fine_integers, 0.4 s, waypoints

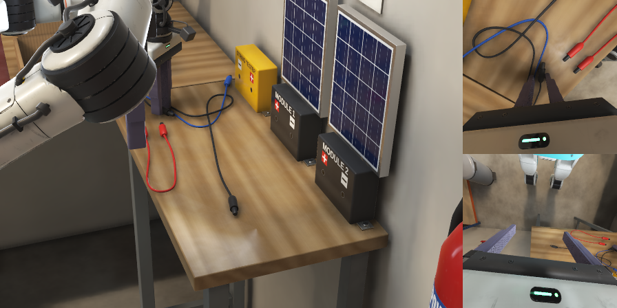R 373 3 285, 0 0 -100, 0 100 0, 128. L 516 551 16, 0 0 -100, -67 -75 0, 29. Camera 260 -918 767, 24 83 -51, 96 -27 1
37262,302,28494,3,31414,6,12800,51630,55143,1625,29349,-11184,-29,2947

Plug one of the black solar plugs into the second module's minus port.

37292,313,28488,6,31416,3,12800,51632,55172,1553,29348,-11179,-35,2955
